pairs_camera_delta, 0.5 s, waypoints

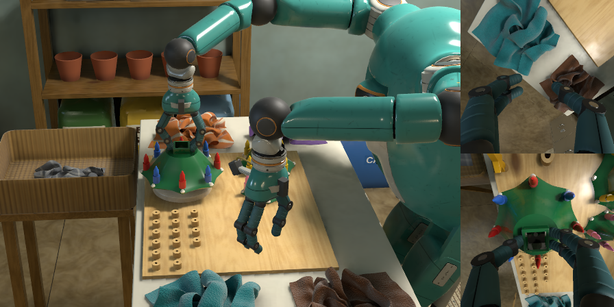R -118 -24 1797, 0 88 47, 100 -3 7, 36, tips 0 -29 145, 12 24 147, -12 24 147. L 62 149 1321, -2 88 47, 69 -33 65, 46, tips 0 32 145, 12 -32 146, -12 -31 146. Base. Camera 1714, 1 -88 -47

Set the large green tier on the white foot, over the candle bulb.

R: position x=+0 y=+5 z=+4 rotation rx=-0.3 ry=-0.2 rz=+0.4 grip=+5 thumb thumb_x=+0 thumb_y=-2 thumb_z=+0 index index_x=+0 index_y=+3 index_z=+0 middle middle_x=+0 middle_y=+3 middle_z=+0 | L: position x=+0 y=+0 z=+0 rotation rx=+0.1 ry=+0.0 rz=+0.0 grip=-1 thumb thumb_x=+0 thumb_y=+0 thumb_z=+0 index index_x=+0 index_y=+0 index_z=+0 middle middle_x=+0 middle_y=+0 middle_z=+0 | base forward=+0 left=+0 turn_left=+0.0
